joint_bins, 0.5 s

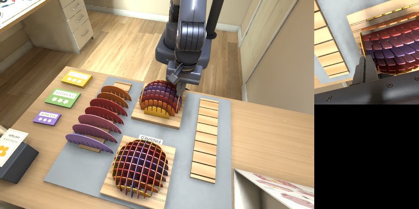R joints -10 30 100 0 50 10, 451 73 968, 0 0 -100, 1 -100 0, 1. Torso joints 542. Base. Camera 879 85 1441, -59 -14 -80, -25 97 2

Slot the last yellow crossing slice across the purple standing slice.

128 128 128 128 128 128 38 128 128 128 128
